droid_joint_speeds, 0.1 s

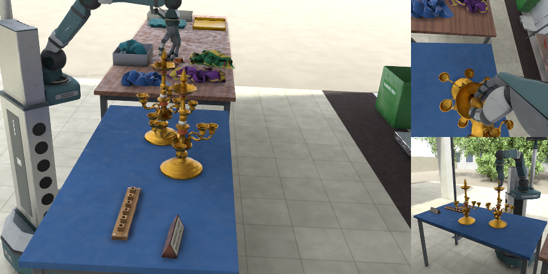R joints 50 28 66 86 -45, 383 -403 402, -60 5 -80, 80 -7 -60, 26, tips 16 30 123, 22 69 125, 4 72 125. Torso joints 582. Base. Camera -851 -1948 931, 63 65 -42, 73 -68 4

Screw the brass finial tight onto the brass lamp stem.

[0.14, 0.00, 0.00, 0.00, 1.96, 0.89, 0.000, 0.000, 0.000, 0.000, 0.000, 0.000, 0.000, 0.000, 0.000, 0.000, 0.000, 0.000, 0.00]
